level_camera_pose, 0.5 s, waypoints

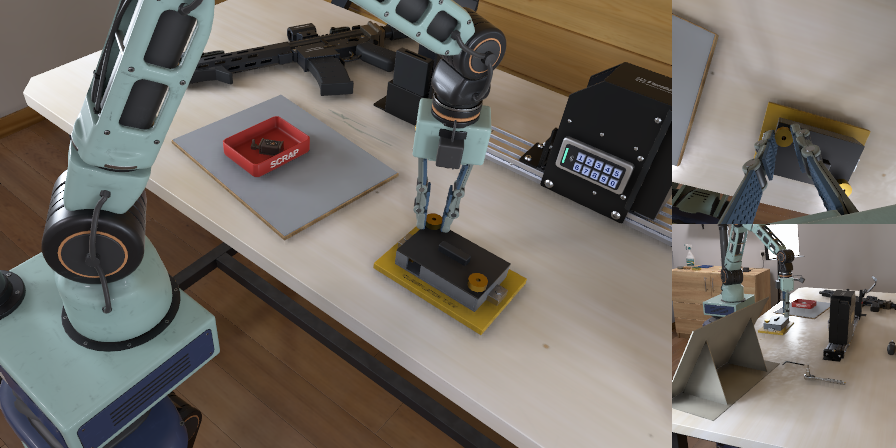R 171 626 703, 0 100 1, 99 0 -16, 24. Base. Camera 697, 2 68 73, 100 -4 0
R543657426500600501599500484024 B500500500

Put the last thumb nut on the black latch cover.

R543657426500600500585500448000
